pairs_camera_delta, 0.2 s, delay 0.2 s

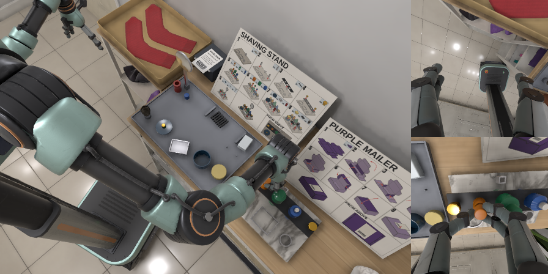R 204 144 932, 3 47 88, 70 62 -35, 9, tips 0 -15 144, 12 13 146, -12 10 146. L -474 -381 1103, 0 42 91, 88 43 -20, 126, tips 0 75 145, 12 -74 147, -12 -74 147. Base. Camera 1032, 0 -41 -91

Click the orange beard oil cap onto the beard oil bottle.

R: position x=+0 y=+3 z=+9 rotation rx=+0.0 ry=+0.1 rz=+0.0 grip=-9 thumb thumb_x=+0 thumb_y=+24 thumb_z=-13 index index_x=+0 index_y=-21 index_z=-10 middle middle_x=+0 middle_y=-17 middle_z=-8 | L: position x=+0 y=+0 z=+0 | base forward=+0 left=+0 turn_left=+0.0
